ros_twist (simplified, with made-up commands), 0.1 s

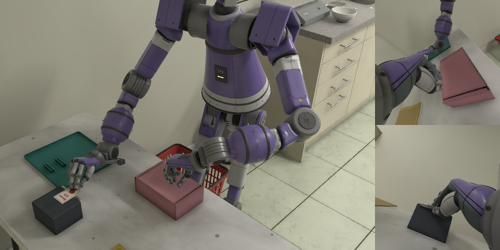R 608 -235 85, 86 21 -47, 49 -8 87, 0, tips 15 38 124, 23 50 125, 7 51 126, -10 42 56. L 444 66 134, 10 -17 -98, 0 99 -17, 9, tips 15 -35 124, 23 -59 126, 6 -59 125, -10 -40 66. Base. Camera 1358 671 1054, -72 -44 -54, -54 84 2

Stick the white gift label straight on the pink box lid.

right_twist: {linear: {x: 0.005, y: 0.001, z: 0.010}, angular: {x: 0.00, y: 0.00, z: 0.00}}
right_gripper: {position: 0.000}
right_thumb: {thumb_x: 0.000, thumb_y: 0.000, thumb_z: 0.000}
right_index: {index_x: 0.000, index_y: 0.000, index_z: 0.000}
right_middle: {middle_x: 0.000, middle_y: 0.000, middle_z: 0.000}
right_ring: {ring_x: 0.000, ring_y: 0.000, ring_z: 0.000}
left_twist: {linear: {x: 0.000, y: 0.000, z: 0.000}, angular: {x: 0.00, y: 0.00, z: 0.00}}
left_gripper: {position: 0.010}
left_thumb: {thumb_x: 0.000, thumb_y: 0.000, thumb_z: 0.000}
left_index: {index_x: 0.000, index_y: 0.000, index_z: 0.000}
left_middle: {middle_x: 0.000, middle_y: 0.000, middle_z: 0.000}
left_ring: {ring_x: 0.000, ring_y: 0.000, ring_z: 0.000}
cmd_vel: {linear: {x: 0.000, y: 0.000}, angular: {z: 0.00}}
